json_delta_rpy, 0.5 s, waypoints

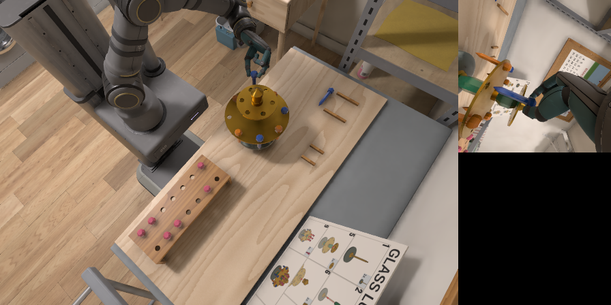R 328 255 204, 39 -87 -30, 92 34 21, 8, tips 13 25 104, 13 54 105, 5 38 52. Base. Camera 619 -126 804, -30 24 -92, 77 64 -8

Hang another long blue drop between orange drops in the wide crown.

{"arm": {"position": {"x": -0.1, "y": -1.0, "z": -52.0}, "rotation": {"roll": 0.1, "pitch": -0.1, "yaw": 0.0}, "grip": 0.00, "thumb": {"thumb_x": 0.2, "thumb_y": 8.4, "thumb_z": -2.2}, "index": {"index_x": 1.2, "index_y": -9.6, "index_z": -2.9}, "middle": {"middle_x": 0.0, "middle_y": 0.0, "middle_z": -0.1}}, "base": {"forward": 0.1, "left": 0.0, "turn_left": 0.0}}
